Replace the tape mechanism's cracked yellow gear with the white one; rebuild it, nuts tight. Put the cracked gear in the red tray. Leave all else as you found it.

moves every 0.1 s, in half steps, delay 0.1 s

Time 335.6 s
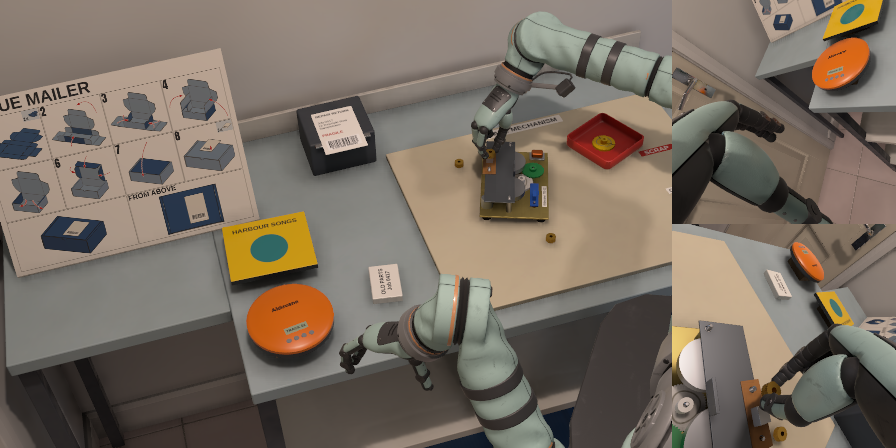C546 R545785563499600501418500443004t513528604i514550605m506538553e624742539 L499758434500600500592500460080t513510603i518411604m503411605e550770387

R500508494
hold
hold
R502500499499502498500
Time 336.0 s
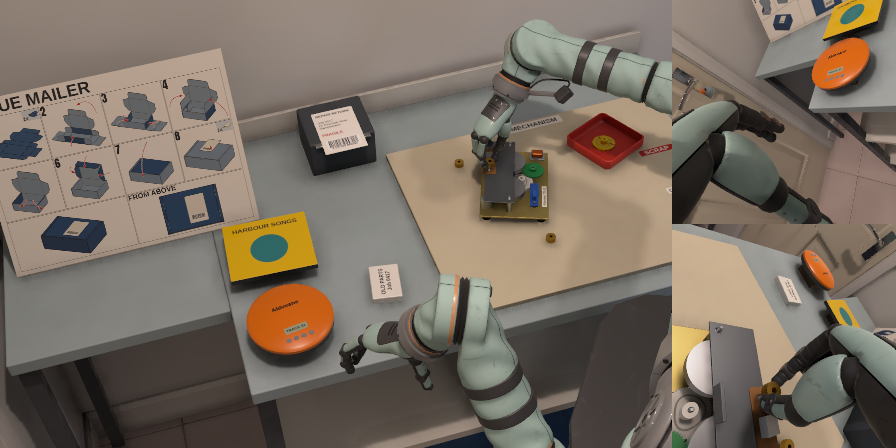C546 R545787562499600500421500439004t513528604i514550605m506538553e623743538 L499758434500600500592500460080t513510603i518411604m503411605e550770387

R502504499
hold
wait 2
R499496498
R497496499
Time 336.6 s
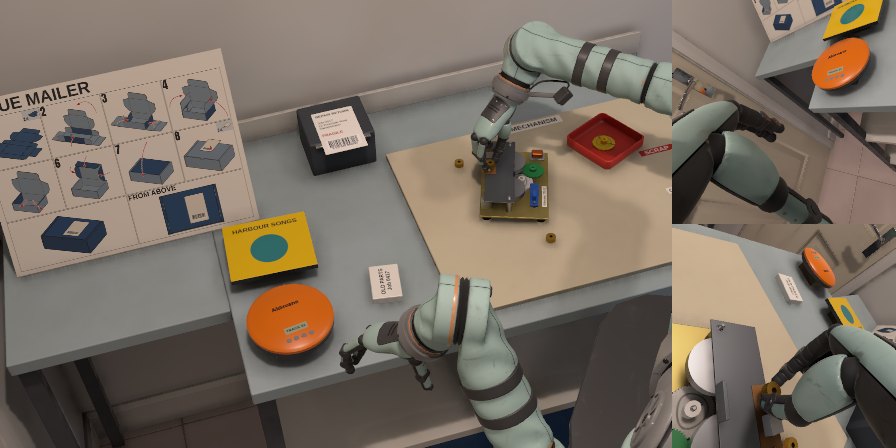C546 R545788562500600500420500440004t513528604i514550605m506538553e622743538 L499758434500600500592500460080t513510603i518411604m503411605e550770387

hold
hold
Rt502510497
hold
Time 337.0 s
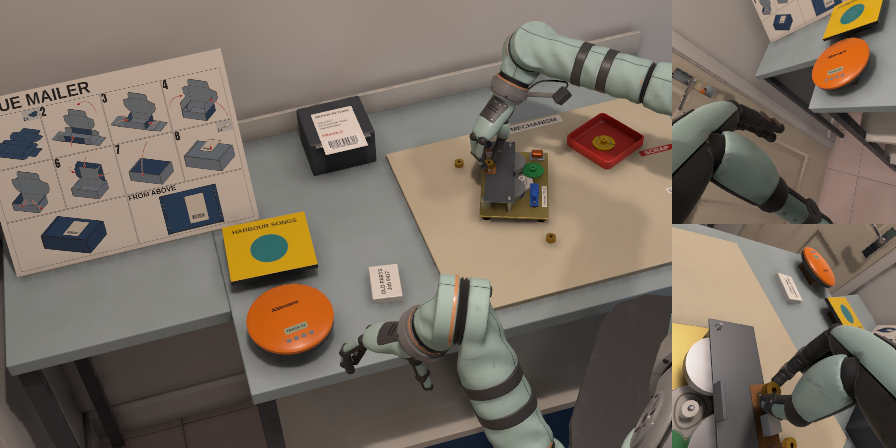C546 R545788562500600500420500440004t513528604i514550605m506538553e622743538 L499758434500600500592500460080t513510603i518411604m503411605e550770387

hold
R501498497
R503500497501498502500
R503500497
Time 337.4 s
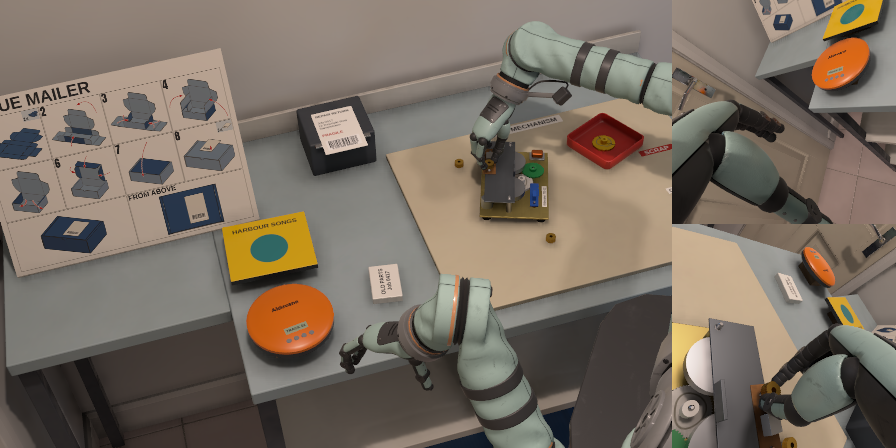C546 R545788562500600500420500440004t514528604i514550605m506538553e622743538 L499758434500600500592500460080t513510603i518411604m503411605e550770387

R501500497
hold
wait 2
R501498497
R499500498
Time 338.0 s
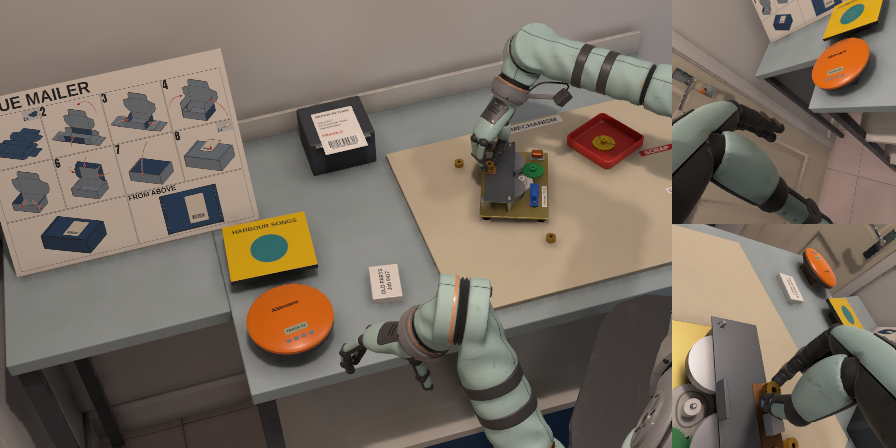C546 R545789562499600500421499439004t514528604i514550605m506538553e622744538 L499758434500600500592500460080t513510603i518411604m503411605e550770387

hold
hold
R501498497500504500500
R501498497500510500500
R503496497500528500500
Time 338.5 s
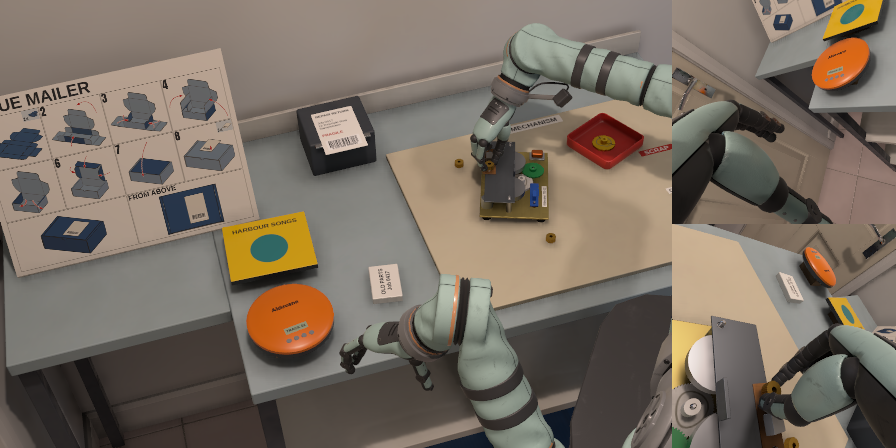C546 R545789562499600500420499440004t514528604i514550605m506538553e622744538 L499758434500600500592500460080t513510603i518411604m503411605e549770387

R505496496500548500500e538518481
R506498498500574500500
R506498498500594500500
R503498497500602500500e541528465
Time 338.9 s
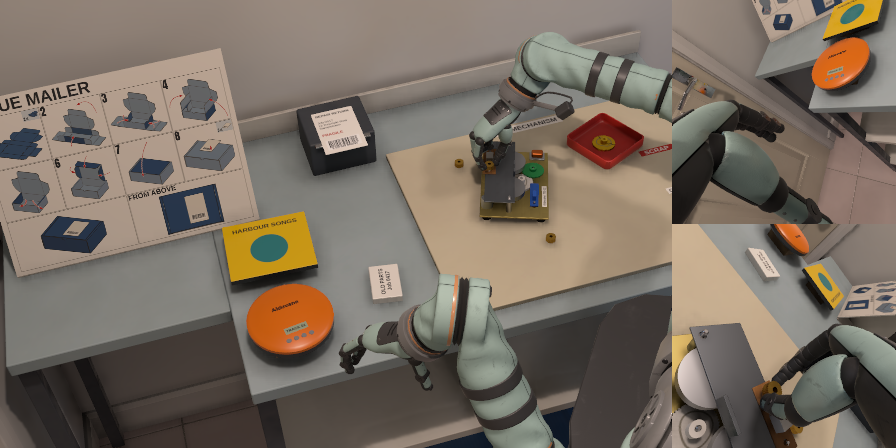C546 R545789562500600500404500472003t513528604i513551605m506538553e629747534 L499758434500600500592500460080t513510603i518411604m503411605e550770387

R501498496501602502500
R501498497501602502500e494550451
R499498498500600500500
R499496498500578500500
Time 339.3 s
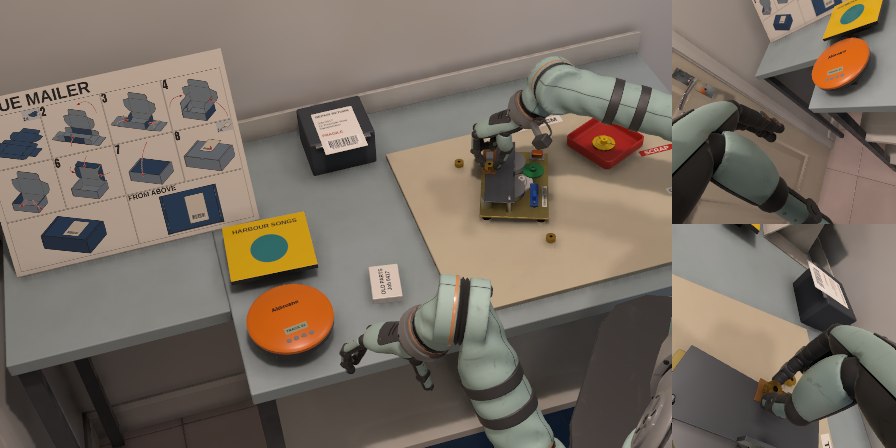C546 R545789562500600500412500547003t513529604i513551605m506538553e634754526 L499758434500600500592500460080t513510603i518411604m503411605e550770388

R499496498503552501500
R500498500502528499500
hold
hold
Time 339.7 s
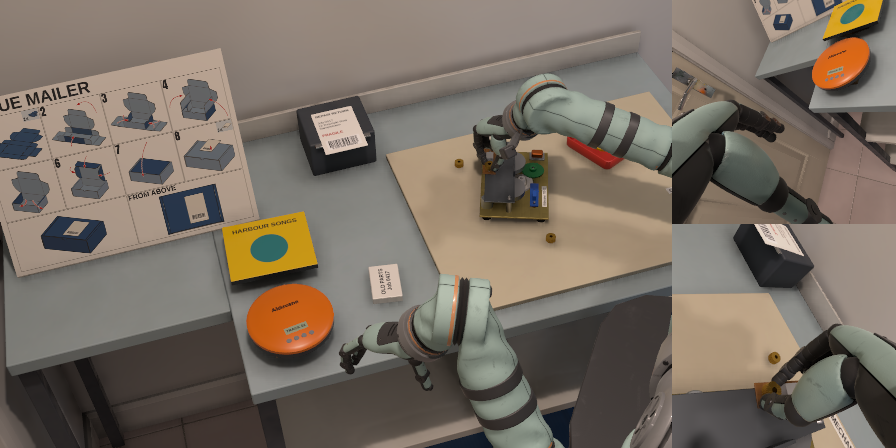C546 R545789562499600500439500579004t513528604i514550605m506538553e628761519 L499758434500600500592500460080t513510603i518411604m503411605e549770388

R501496497500496500500t501508497i500494498
R501496497500486500500t500503499i500498499
R503498497500454500500t500499500i500501500
R503498495500418500500t500499500
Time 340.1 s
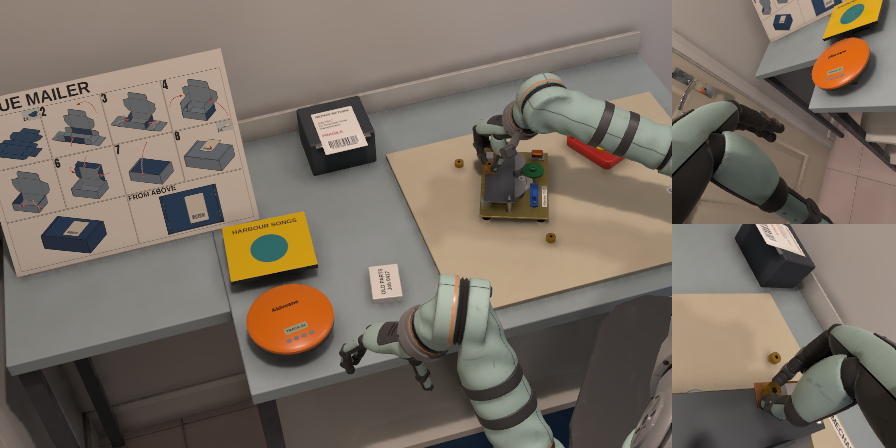C546 R545789562499600500436500577004t513527604i513551605m506538553e629760520 L499758434500600500592500460080t513510603i518411604m503411605e549770388

R503496497500402500500t500498500i501501500e532442552
R504496499501398502500t500497500i501501500
R499496498501398502500t500498500e487458542
R499494498500398500500
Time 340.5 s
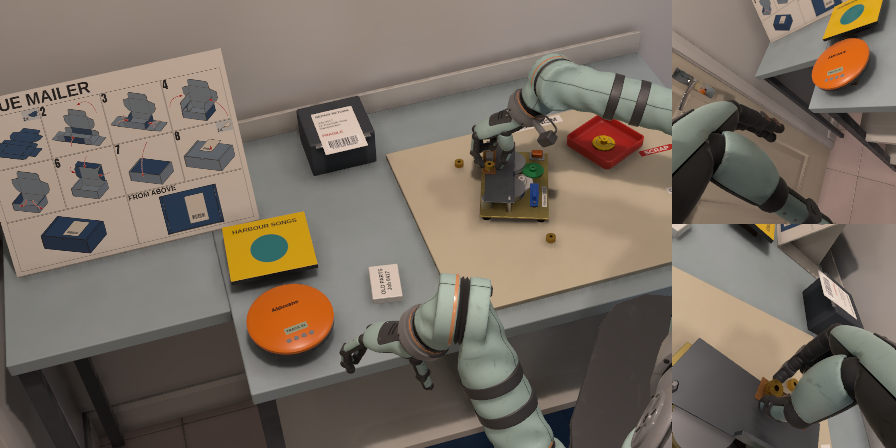C546 R545790562500600500402500519008t513526604i514554605m506538553e635749531 L499758434500600500592500460080t513510603i518411604m503411605e549770387

R499494498500400500500i500499499e442476534
R499494498501406502500
R499494496499440503500
R499494498t500499500i499501500m500499503
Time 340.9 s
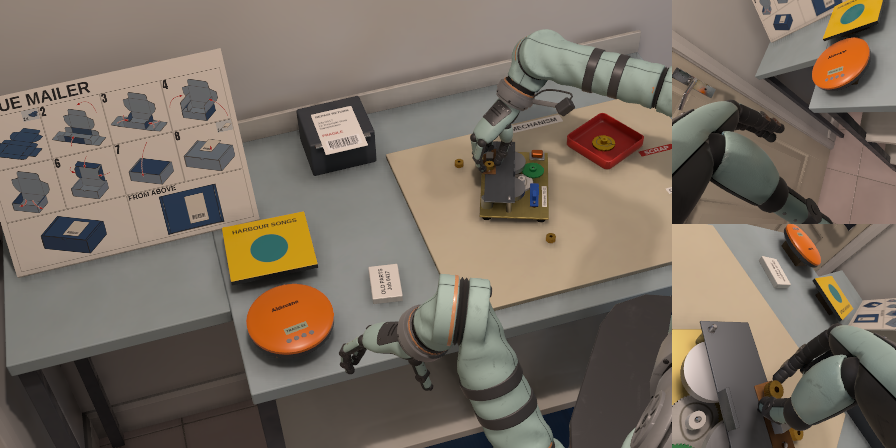C546 R545790562499600500415500447008t513525604i514553605m506538553e625743538 L499758434500600500592500460080t513510603i518411604m503411605e549770387

Ri499501501m500499506
Ri499502501m500499506
Rt500502500i500500501m500500507
Rt500504500i500495500
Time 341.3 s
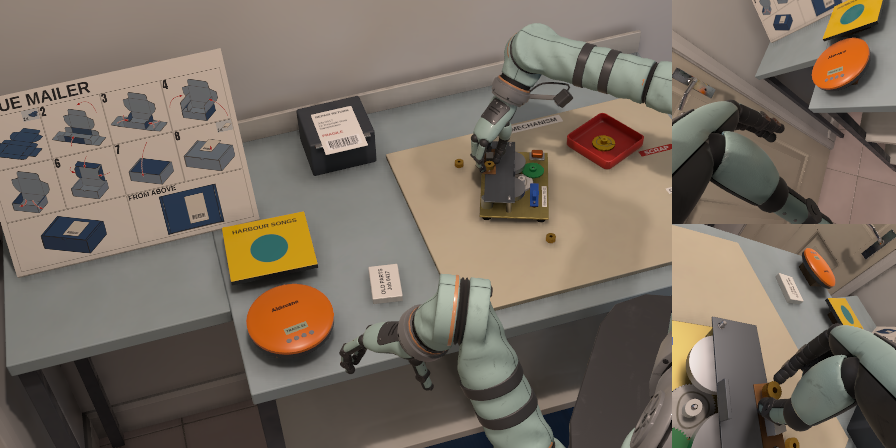C546 R545789562499600500420499440009t513524604i513555605m506536558e623743539 L499758434500600500592500460080t513510603i518411604m503411605e550770387

hold
R501496497t499503501i500494500
R503496497502502499500t499499500i500498500
R503496497502506499500t500504499i501495498m500500499
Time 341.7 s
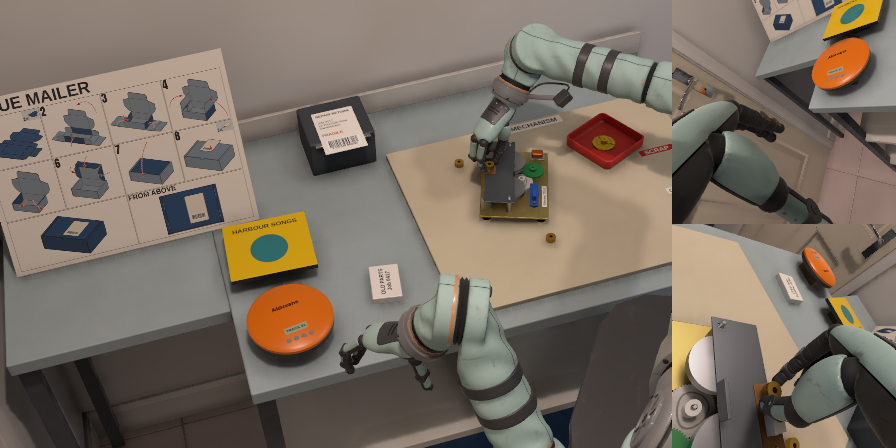C546 R545789562499600500420499440005t513526605i513551606m506537562e623743539 L499758434500600500592500460080t513510603i518411604m503411605e550770387

R501496497500512500500t501508497i502491496m500500497
R502498499500528500500t502510497i502489496
R504496499500548500500m500500497
R506496498500572500500t501509497m500500497e550514479
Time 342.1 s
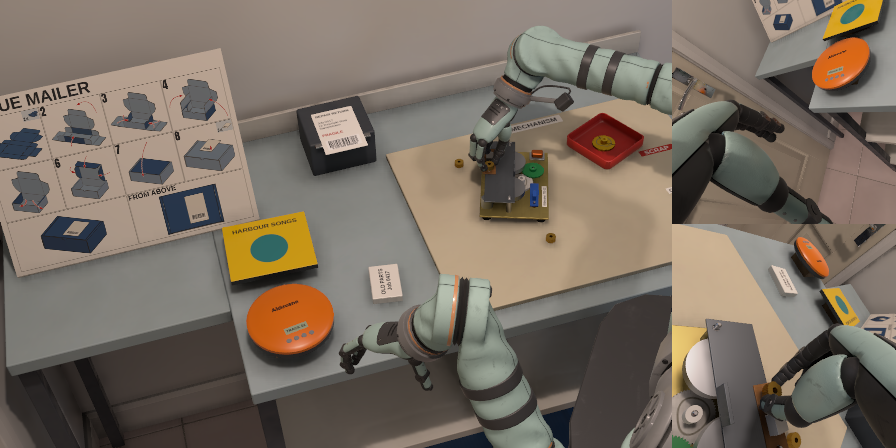C546 R545789562500600500414500450004t513527604i514550605m506537560e625743538 L499758434500600500592500460080t513510603i518411604m503411605e550770387

R504496499500592500500i501489496
R503496497500600500500m500500497e540524470
R503498495501600502500
R501496497501602502500e497550453
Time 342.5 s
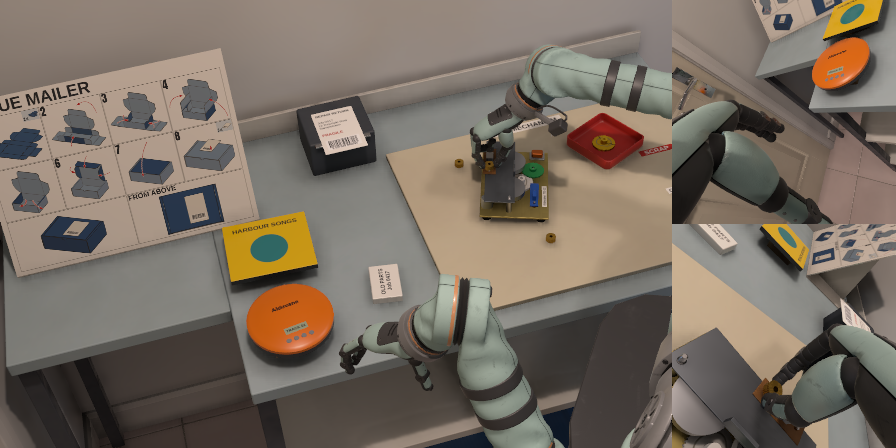C546 R545789562501600500401501511003t513529604i513552605m506537557e635747533 L499758434500600500592500460080t513510603i518411604m503411605e550770388

R499496498501600502500t502507498m500500498
R500496500501578502500
R502496499502552499500
R501496497502528499500i502489497m500501498
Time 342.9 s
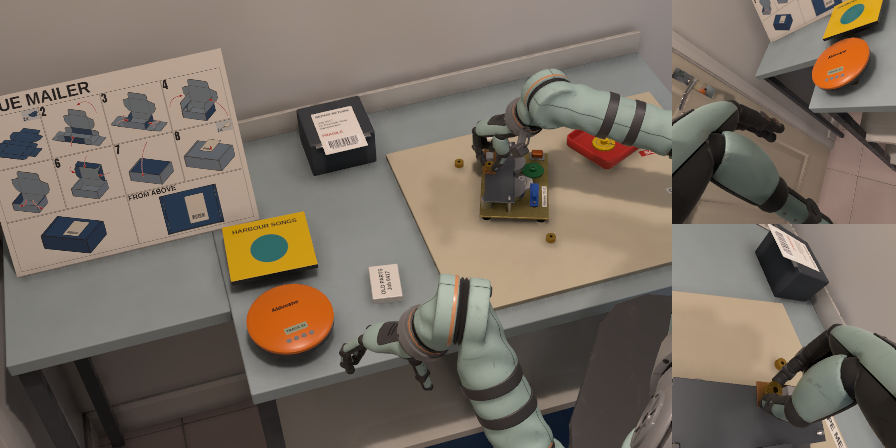C546 R545789562499600499430500572003t513528604i513551605m506537555e632757523 L499758434500600500592500460080t513510603i518411604m503411605e549770387

hold
hold
R501496497
Rt501507498i501492497
